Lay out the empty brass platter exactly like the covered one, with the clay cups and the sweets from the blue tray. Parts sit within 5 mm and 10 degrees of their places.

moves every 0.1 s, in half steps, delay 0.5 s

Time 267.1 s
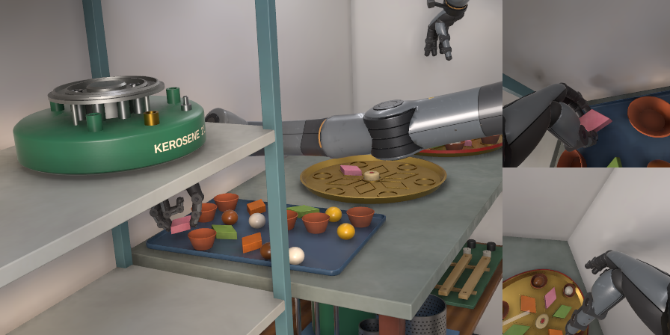C516 R630580772501600499482501598096t517487622i529606623m506607625r482607621e707556701 L457630606500600500600500497035t516480623i526429625m506428624r487460561e556578552

L585500545501538497500e506494464
L586500543499538498500e503490473
L587498545500540500500e504496477
L585502545500538500500e503496484
L584500544501538497500e501498491
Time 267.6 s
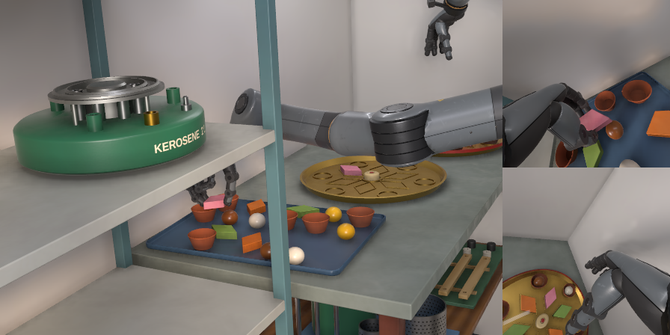C516 R630580772501600499482501598096t517487622i529606623m506607625r482607621e707556701 L478625617499600500593501464035t517480624i526429625m506428624r487458560e556576534

L584498544501538497500e500498496
L584500544499538498500
L586500543499538498500
L584498544500538500500
L584500544500538500500
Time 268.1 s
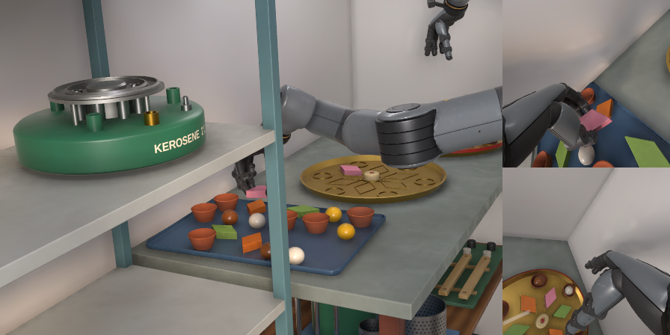C516 R631580772501600499482501598096t517487622i529606623m506607625r482607621e707556701 L502625629499600500574500433035t517480624i526429625m506428624r487458560e557575529

L584500544500538500500
L584500544501538497500
L584500544501538497500
L584500544500538500500
L586500543500538500500e496500536
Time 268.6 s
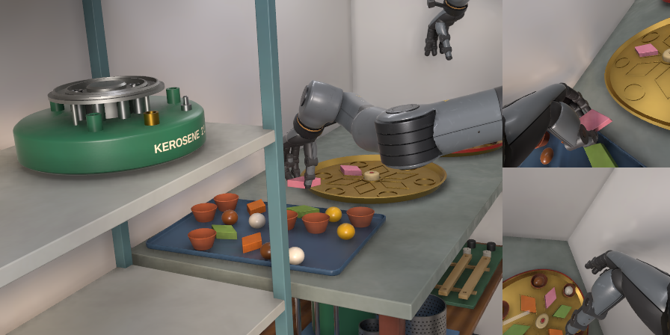C516 R631580772501600499482501598096t517487622i529606623m506607625r482607621e707556701 L527625642499600500543500410035t517480624i526429625m506428624r487458560e557576531

L584498544500536500500
L584500542500536500500
L584504544499538498500
L582506542499538498500
L571512536500538500500
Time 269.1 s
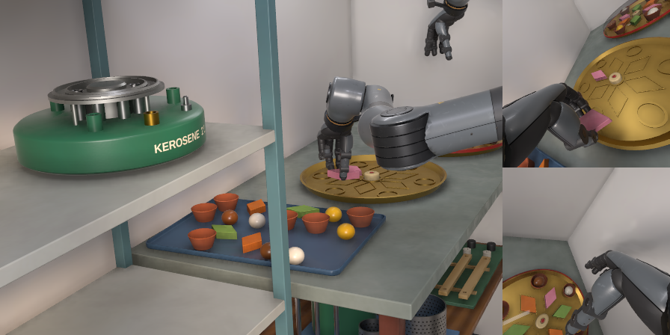C516 R630580772501600500482501598096t517487622i529606623m506607625r482607621e707556701 L551625654500600500508500400035t517480624i526429625m506428624r487458560e556577538

L557518528500536500500
L536518517502530499500
L515516507502520499500
L503510501500510500500
hold
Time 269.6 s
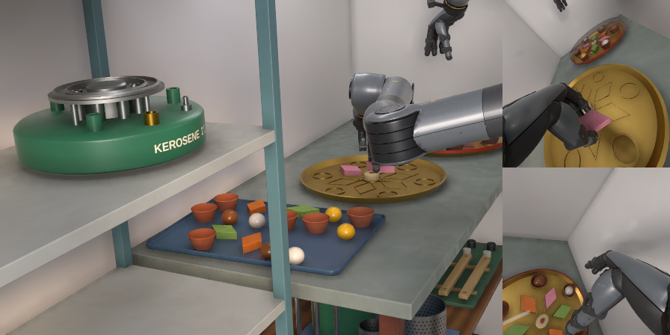C516 R631580772501600500482501598096t517487622i529606623m506607625r482607621e707556701 L570627664500600500475499403035t517480624i526429625m506428624r487458560e556580552

hold
hold
hold
L502512499
L504526500
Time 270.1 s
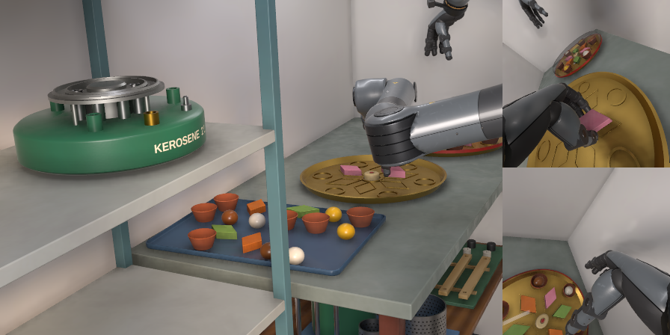C516 R631580772501600500482501598096t517487622i529606623m506607625r482607621e707556701 L575630666500600500460500408035t517480624i526429625m506428624r487458560e557582556

L503530501
L500526500t501496499
L499518498t500499500i500501500m500501500
L500508500t500501500i500499500m500499500
L500502500t500501500i500498500m500498500
Lt500502500i500498500m500497500
Lt500503500i500497500m500497500
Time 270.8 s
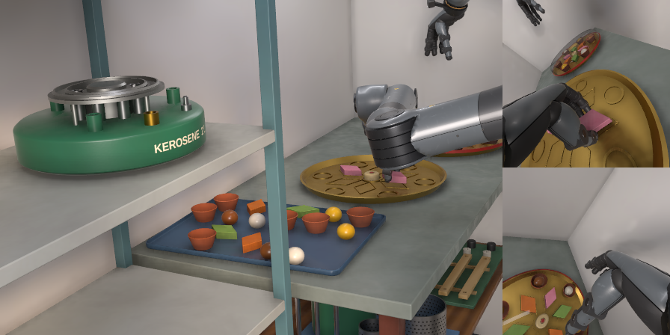C516 R631580772501600499482501598096t517487622i529606623m506607625r482607621e707556701 L576635667500600500460500408035t517480624i526429625m506428624r487458560e558584556

Lm500497500
L500498500i500497500r500501503
L499486498r500501505
L497472497t500499500
L483454489500496500500r500501504e491472486
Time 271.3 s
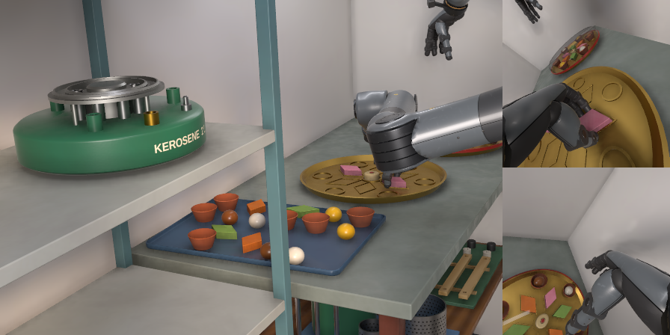C516 R631580772501600499482501598096t517487622i529606623m506607625r482607621e707556701 L576637666500600500460500408039t517482624i526427625m506426624r487458560e558585556

L468444476499488498500
L445448461499482498500
L427464448500478500500t500501500i500499500m500499500
L417480441500474500500
L414492440500474500500
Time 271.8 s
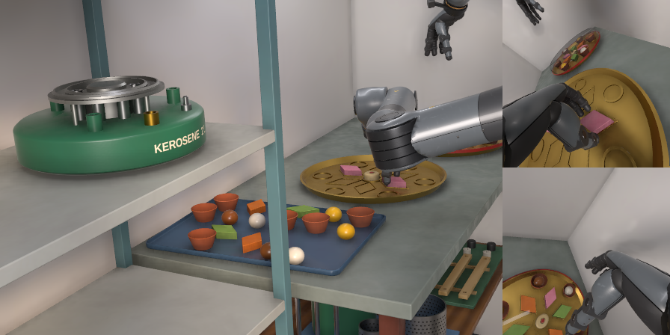C516 R631580772501600499482501598096t517487622i529606623m506607625r482607621e707556701 L575633666500600500460500408043t517483624i526423625m506424624r487459565e557582555

L415498442500476500500
L417500441500476500500e504480447
L414500440500474500500
L413500438500474500500
L416502439498474501500
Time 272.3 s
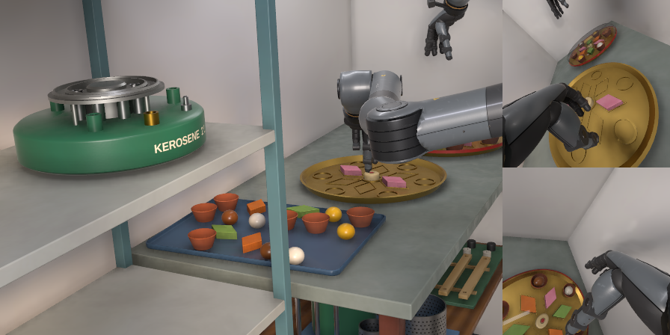C516 R630580772501600499482501598096t517487622i529606623m506607625r482607621e707556701 L557623653500600500479500402044t517483624i526423625m506423624r487460566e555576539

L417506441498474501500
L428512450500476500500
L442516459500476500500
L463518475500480500500
L483518489500486500500
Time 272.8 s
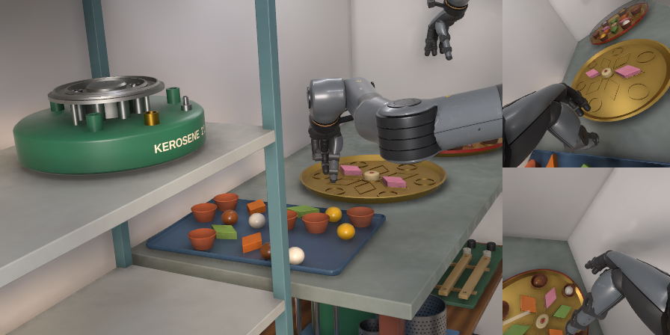C516 R631580772501600499482501598096t517487622i529606623m506607625r482607621e707556701 L534623637500600500503500400044t517484624i526423625m506423624r487460566e557572526

L497510497
L500502500501498502500
hold
hold
hold
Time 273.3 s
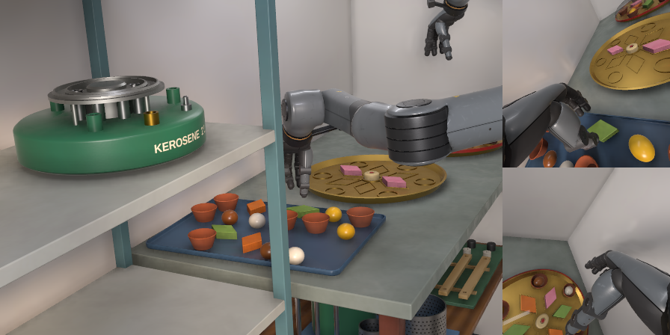C516 R630580772501600500482501598096t517487622i529606623m506607625r482607621e707556701 L518627626501600500525500403044t517484624i526423625m506423624r487460566e559572521

L500516496
L500534494e500504500
L500542496498502501500
L499536498t500497500i500503500m500503500
L500528500t500494500i500505500m500505500
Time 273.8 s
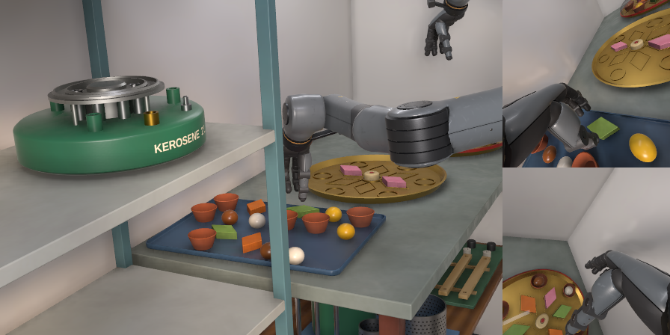C516 R631580772501600500482501598096t517487622i529606623m506607625r482607621e707556701 L518627626500600501526501403044t517484624i526423625m506423624r487460566e559572520

L500514500
L500504500t500495500i499505500m500505500
Lt500500499i500501500m500501500
Lt500496499i500502499m500502499r500500499
R500500500 Lt501494499r500500497
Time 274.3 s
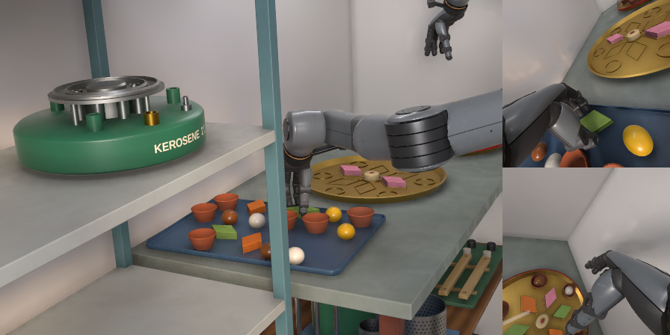C516 R630580772501600500482501598096t517487622i529606623m506607625r482607621e707556701 L518637625500600500525500403038t517480624i526426625m506426624r487460566e559575521

hold
L500494500i500502500r500500497
L502486499m500502500r500500497
L506474504502492499500t500496499i500503500
L510464509502484499500r500499498
L520460518500474500500
L531462527500466500500
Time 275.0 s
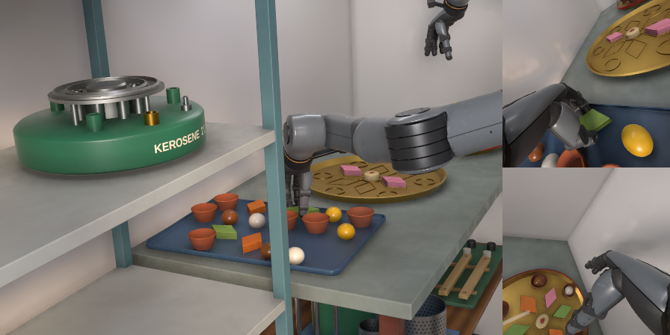C516 R631580772501600500482501598096t517487622i529606623m506607625r482607621e707556701 L518637625500600500525500403035t517479623i526427624m506427624r487460563e559575521

L538472533500464500500
L541480536500462500500
L544486539500462500500
L546490538500462500500
L546496538500462500500
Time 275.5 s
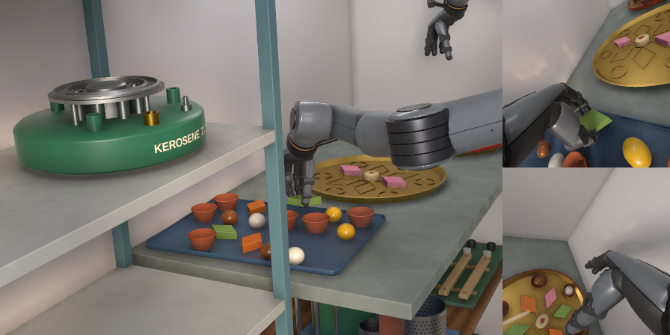C516 R631580772501600500482501598096t517487622i529606623m506607625r482607621e707556701 L521629628500600500539500408035t517479623i526427625m506427624r487459561e559573521

L544500539500462500500
L544500539502462499500e494518560
L544500539502462499500
L546500538500464500500
L546502538499464498500
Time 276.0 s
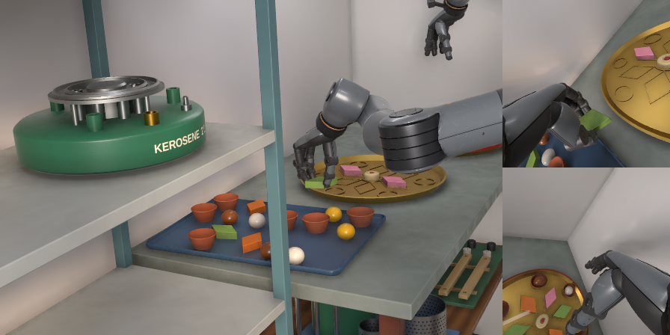C516 R631580772501600500482501598096t517487622i529606623m506607625r482607621e707556701 L533624638500600500569500428035t517479623i526427625m506427624r487459561e557578530

L544502539500462500500
L544504539498462501500
L546506538500464500500
L544508537500464500500e523510575
L537514531500462500500e526510569
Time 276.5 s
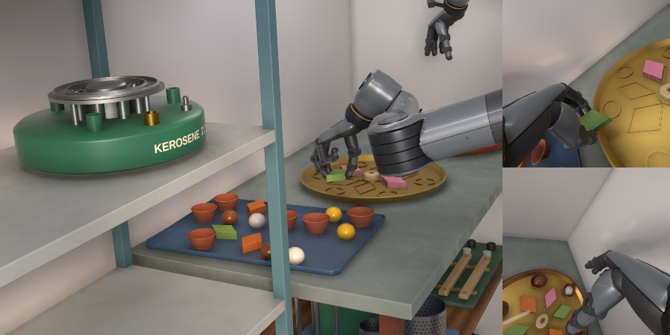C516 R631580772501600500482501598096t517487622i529606623m506607625r482607621e707556701 L545624649500600500590500456035t517479623i526427625m506427624r487459561e557584548

L528516524500464500500
L517518513500470500500
L507512506500480500500
L500506500500490500500
hold
